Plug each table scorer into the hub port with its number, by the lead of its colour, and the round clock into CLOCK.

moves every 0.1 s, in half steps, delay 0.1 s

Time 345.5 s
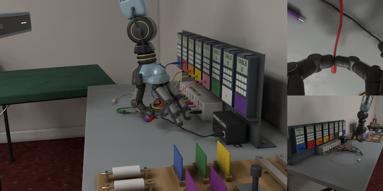C516 R504589504512599492585486450000t500486658i530596675m500509660r470597676e451416525

R505424575495438497500t500512493m500482488r500498501
R508454608495438497500t500514492m500479486
R510484627495440497500t500516490m500476483
R512494637497442497500t500517489m500473481
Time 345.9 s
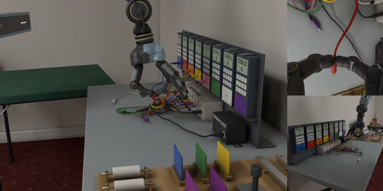C516 R505576521517598495598482490000t500487658i530595676m500509660r470595676e443404530

R510494637497442495500t500518488m500472480
R507494630497444495500t500516490i500501500m500476483r500501499
R510494633499442496500i500503499r500503499
R510494635499442496500m500475483r500503498
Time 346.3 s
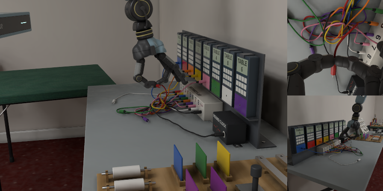C516 R508575549522598500593479531000t500488658i530596676m500508660r470595676e444402544

R509494631499444494500
R509494633501444494500t500517489m500474481r500501499
R511494633501442494500
R511494629501442494500t500518488m500473480
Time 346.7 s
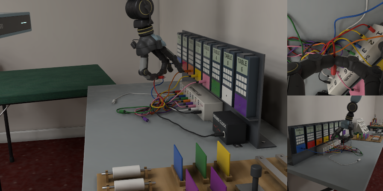C516 R510574578523597509571477566000t500488658i530597675m500508660r470598675e445403552

R511494631503444495500r500499500
R513492634503444495500t500515490m500476484r500501500e523530487
R513494630503442495500t500513491i500502499m500479486r500502499
R513494630505442495500t500511493i500504498m500483489r500505498
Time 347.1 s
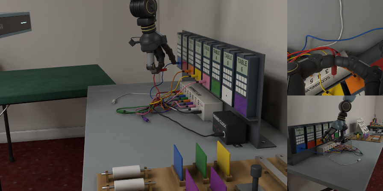C516 R512573605521596519537474589000t500488658i530598675m500508660r470598674e449407554

R521498623507444495500t500509495i500507496m500486492r500506497
R541504605507446495500t500507496i500508495m500489494r500508496
R554510573505454497500i500508495r500507496
R555514538505466497500t500508495i500506496m500488493r500506496
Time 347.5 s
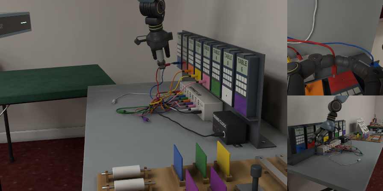C516 R518573630514595529498471596000t500487659i530605671m500508661r470605671e457421548

R539510517504480499500t500509495i500504498m500487492
R520504504t500509494m500486491
R504500499502500498500t500510494
hold
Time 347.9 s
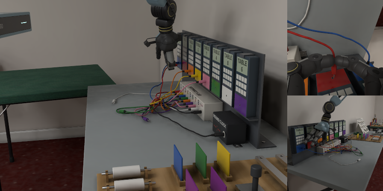C516 R525574633510594532486470594000t500487659i530610668m500508661r470610668e463434542

Rt500511493i500499501m500484490r500499501
hold
R506502501i500498501m500483489r500498501
R514506503
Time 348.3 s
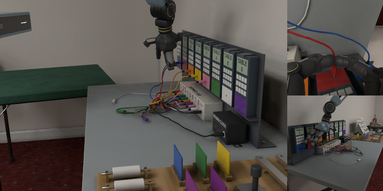C516 R525575633511594532486469594000t500487659i530610669m500508661r470609668e463433542

R520510504t500512492i500498501m500481488r500498501
R522512503
R520508502t500513492i500498501m500480487r500498502
R516506503
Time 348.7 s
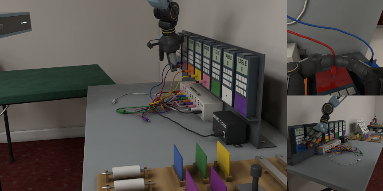C516 R529577634511594532486469594000t500487659i530607670m500508661r470607669e464437542

R509508504t500514491i500497501m500479486r500497502
R511506504t500515490i500498501m500478485
R510504502
R510500500t500516490i500498501m500477484r500498501
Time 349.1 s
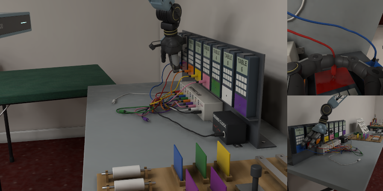C516 R531578634511594532486469594000t500487659i530604671m500507661r470604672e466440543

R512496501500498500500
R514492501500496502500t500516489i500498502m500476483r500498501
R516488501499494504500t500517489i500498502m500475482r500498501
R518488500499494506500t500517488m500474481r500497501
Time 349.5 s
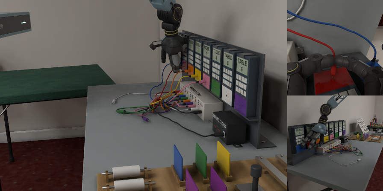C516 R531578635509594532485469594000t500487659i530603672m500508661r470603672e466441543

R518488502501496504500t500518488i500497501m500473480
hold
Rt500519487i500498501m500472479r500498501
R518490502t500520486i500498501m500471477
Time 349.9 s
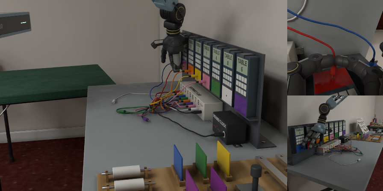C516 R531578635505594532484469594000t500487659i530600674m500507661r470600673e467444541

hold
R512490501t500521485i500498501m500470476r500498501
R502490498
R488490498i500497501m500469474r500497502
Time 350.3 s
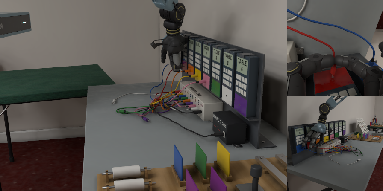C516 R531577634506594533484469594000t500488659i530598675m500508662r470598674e467444541

R470492496
R466494495498502502500t500519486m500471477
R480494496499506504500t500517488i500501500m500474480r500501500
R494494499499508504500t500515490i500504499m500477483r500503498
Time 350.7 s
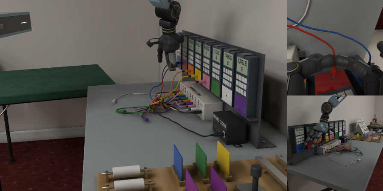C516 R526576633506595532485469594000t500488659i530595676m500508662r470596676e465439540

Rt500513492i500506497m500480487r500505497
Rt500511493i500507496m500484489r500507496
R498500500t500509495i500508495m500487492r500509495
Rt500506496i500509495m500491494r500509495
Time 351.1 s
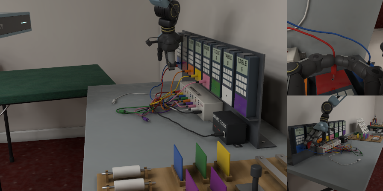C516 R526575634506595532488469594000t500488659i530602673m500508662r470602673e465437541

R508502500i500509495m500492495r500509495
R522506503i500507496m500491494r500507495
R526508503
R520506504t500507496i500503498m500489494r500503498
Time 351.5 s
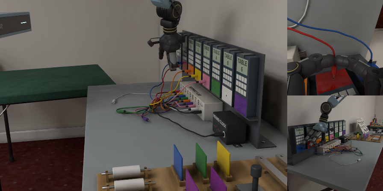C516 R528576634506595532488469594000t500487659i530612667m500508662r470611667e465439541

R513504505t500508496m500488493
R509508504
R510508502t500509495i500499500m500487492r500499501
R508502500
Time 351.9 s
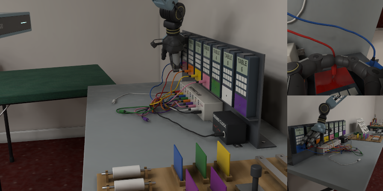C516 R531578634505595532488469594000t500488659i530614666m500508662r470614665e466442542

R510496500500498500500t500510494i500498501m500485491r500498501
R512492501500496502500e504516491
R515490499500494502500t500511493i500499501m500484489r500498501
R515488497502492502500
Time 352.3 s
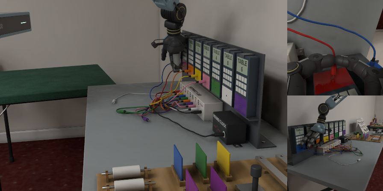C516 R531578635504595531486470594000t500487660i530612667m500508662r470612667e467444542

R516488499502494502500t500512492i500498502m500483488r500498502
hold
Rt500513492i500497502m500481487r500497502
R516490501
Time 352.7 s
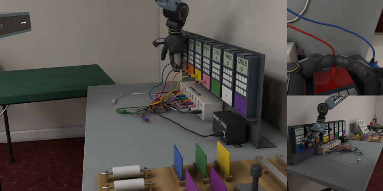C516 R531577634501595532484469594000t500487660i530610668m500508662r470610668e468447540

Rt500514491m500480486
R510490500i500498501m500479485r500498501
R500490498
R484490497t500515490i500498501m500478484r500498501
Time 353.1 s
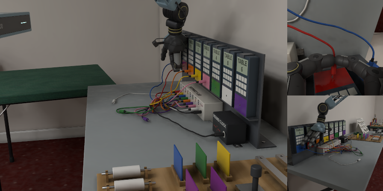C516 R531577634501595532484469594000t500488660i530607670m500508662r470607670e467446540

R468492495
R466494495500500502500i500498501m500476483r500498501
R482494496499504506500t500516489i500498501m500476482r500498501
R496496499498504508500i500497502m500475482r500497502
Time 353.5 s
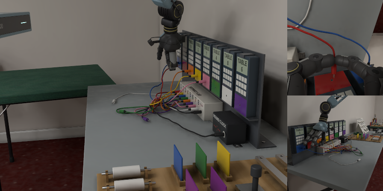C516 R526575633501595532484469594000t500488660i530605671m500508662r470606671e466442538

R500498500
Rt500517488i500498501m500474480r500497502
Ri500498501m500473480
hold
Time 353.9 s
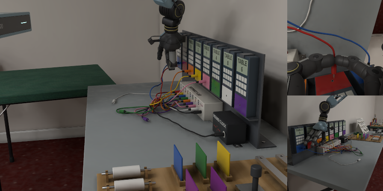C516 R525575633499595531487469594000t500488660i530603673m500508662r470603673e466442539

R508502502t500518487i500498501m500472478r500498501
R522504501
R528508502t500519486i500497501m500471477r500497501
R522508503500502500500
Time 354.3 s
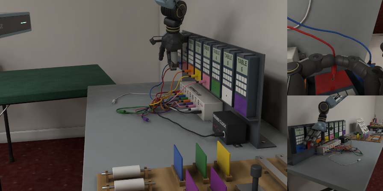C516 R528575633499595531487469594000t500488660i530601673m500508662r470601674e467444539

R513508505t500520486i500497501m500470476r500498501
R509506504t500520485i500498501m500469475r500498501
R509506504
R508502502t500521484i500498501m500468473r500498501
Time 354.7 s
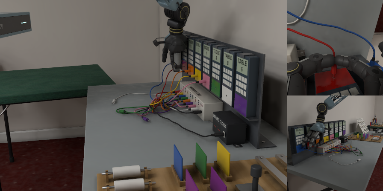C516 R531577634499595531487469594000t500488660i530597675m500508662r470598675e468447541

R506498501500500498500
R508494500501498496500i500498501r500498501
R508492500501496496500
R508488500501496494500
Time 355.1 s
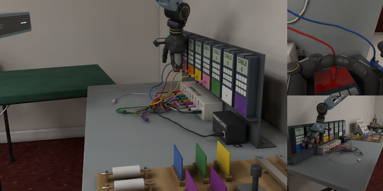C516 R531577634500595531486469594000t500488660i530596675m500508662r470596676e468447541

R510488500501498494500
R512486501501498494500
R512486501499498494500
hold
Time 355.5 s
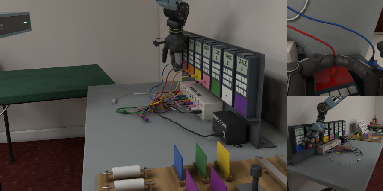C516 R532576634501595532483469594000t500488660i530595676m500508662r470596676e467446540

R508492500
hold
hold
hold
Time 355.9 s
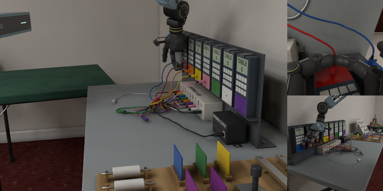C516 R532576634502595531483470594000t500488660i530595676m500508662r470596676e467445541

hold
hold
R512492501502496492500
R516490501502492488500
R522488503503492486500
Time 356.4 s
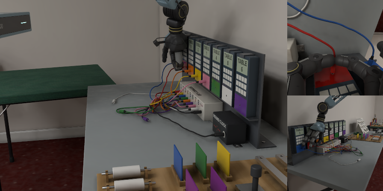C516 R532576634503595532480470593000t500488660i530595676m500508662r470596676e467445540

R528488504502494488500
R526488503502496492500
R522488503504498493500
hold
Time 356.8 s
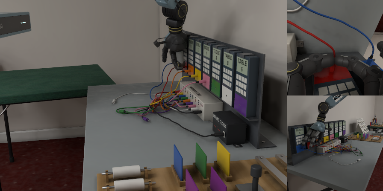C516 R533575634506594532476470592000t500487660i530595676m500508662r470596676e467445540

hold
R512492502
R502496500
R498496500
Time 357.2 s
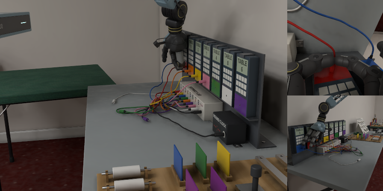C516 R533575634507594533475469592000t500487660i530595676m500508662r470596676e467444539

R496496499t500522483m500468474
Rt500516488i500507497m500477482r500507497
Rt500502495i500517491m500495493r500519489
R498494500t500493499i500522487m500509498r500522486
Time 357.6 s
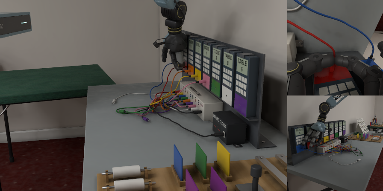C516 R533575634507594534475469592000t500487660i530599674m500508662r470599674e467443539

Rt500491499m500512498r500520486
R498494498t500492499i500515488m500513500r500513490
R497494497t500495498i500509492m500506501r500508494
R493486496t500499499
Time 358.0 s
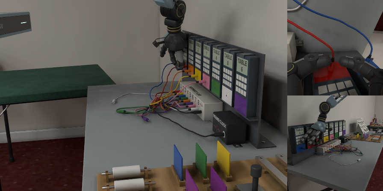C516 R533574634508594534475469592016t500479659i530621660m500519659r470622659e466443539

R488480498m500499501
R484480499m500499500
R482484498
R488490498
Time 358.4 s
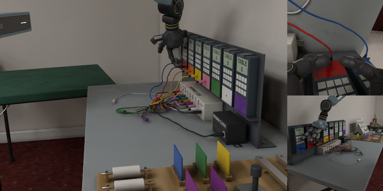C516 R530571634508594534475469592017t500479658i530624657m500519660r470625657e465439538

hold
R500500500500500502500
hold
hold
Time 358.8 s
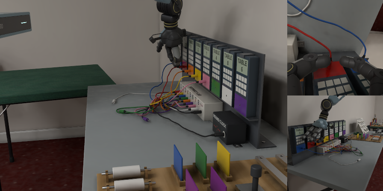C516 R529570633508594534475469592017t500479658i530624657m500519660r470625657e464437537

R490502479498510500500
R479506457496524501500e482460496
R461508422495540503500e469430500
R450510397493554505500e458408516
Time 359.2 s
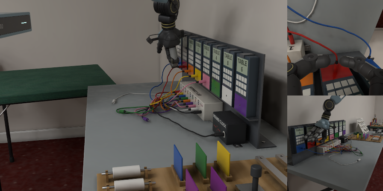C516 R527571628511594531486471595016t500479658i530624657m500519660r470625657e462433537

R443510382492562507500e453402531
R442512379492564509500e454414541
R442514377494564511500
R442514379494564511500
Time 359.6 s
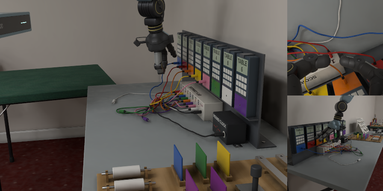C516 R515573603518596520529475592016t500479658i530624657m500519660r470625657e453415542

R442514377496566511500
R444514378496566511500
R444516378498564512500
R446516380497564512500
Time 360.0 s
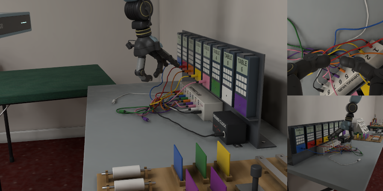C516 R503576577518598510570481568016t500479658i530624657m500519660r470625657e447405547

R449524385499564512500
R454536400500560510500
R469546434500546508500
R486546470501530506500
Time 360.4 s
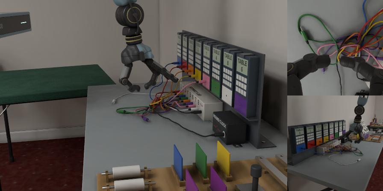C516 R493582554513599504594486531016t500479658i530624657m500519660r470625657e446404544

R498530491500516502500
hold
R500500502
hold
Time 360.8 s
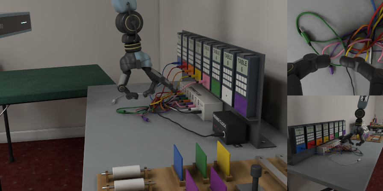C516 R492587552512599503597487521016t500479658i530624657m500519660r470625657e449408544

R500502498500498502500
R501508488
R501516476499500504500
R504528460498502508500
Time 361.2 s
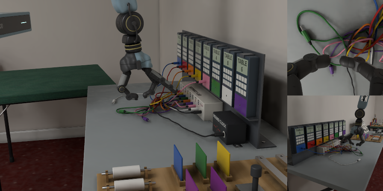C516 R492588551511599502597489522016t500479658i530624657m500519660r470625657e449409544

R507538448498502510500
R506540452
R503536468499500504500
R501534484
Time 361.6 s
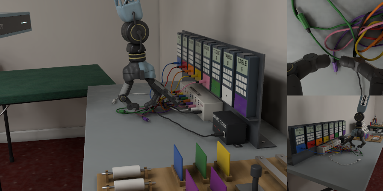C516 R493596542506600501598494521016t500479658i530624657m500519660r470625657e453416536

R500534492500500502500
R499532496
R500526498
R500516500
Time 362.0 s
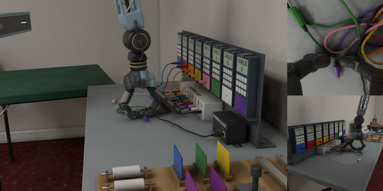C516 R493603540504600501598495521016t500479658i530625656m500519660r470625657e456422534

hold
Rt500501500i500499501m500499501
Rt500502499i500497503m500496499r500497503
Rt500504498i500494505m500493498r500492507
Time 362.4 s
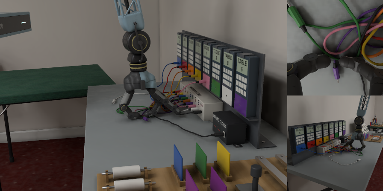C516 R493603540505600501598495521015t500479657i530625656m500518659r470625657e457423534

Rt500503499i500493506m500495499
Ri500493506r500491507
Ri500492506r500491507
R495500503r500492506
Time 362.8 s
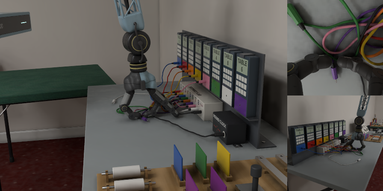C516 R493604540506600501598494521009t500482656i530623658m500514657r470616665e457423534

R493492513500500498500i500492506r500494504
R491484525501500494500t500502500i500492506r500498501
R489478541502498492500i500492506
R487476550499498494500i500493505m500499501r500499500
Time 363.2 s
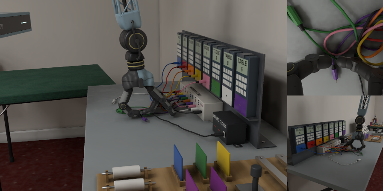C516 R492601543509600502598491520007t500483656i530616663m500513657r470609669e456421536

R487484563499500496500i500494504r500497502
R484494574500500498500t500501501i500494504m500499501r500496502
R484498576t500502500r500497502
R484498576500498500500t500502501i500513490m500500502r500517487
